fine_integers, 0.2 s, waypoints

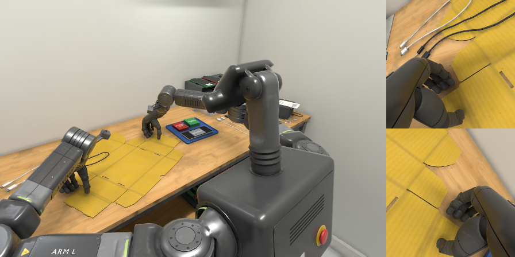R 711 -94 839, -13 -5 -99, 92 36 -14, 44, tips 15 17 124, 21 76 125, 4 76 125, -12 77 122, -28 79 109. L 565 278 839, -13 -6 -99, -92 -37 14, 44, tips 15 -17 124, 21 -76 125, 4 -76 125, -12 -77 122, -27 -78 109. Base. Camera -114 388 1384, 66 -58 -47, -65 -76 3
71139,-9382,83870,-17219,-25300,1794,4415,1500,1719,12440,2095,7622,12541,408,7646,12489,-1241,7721,12175,-2757,7931,10939,56516,27836,83914,25004,-16973,-1129,4380,1516,-1745,12406,2091,-7613,12507,415,-7637,12507,-1235,-7690,12168,-2716,-7847,10875,0,0,0

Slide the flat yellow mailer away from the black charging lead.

71051,-9357,83654,-17211,-25288,1799,4381,1512,1710,12444,2094,7576,12567,408,7575,12536,-1244,7703,12172,-2750,7947,10938,56523,27783,83677,25000,-16967,-1127,4376,1532,-1736,12404,2087,-7596,12481,416,-7667,12482,-1240,-7725,12163,-2718,-7851,10872,4,-18,0
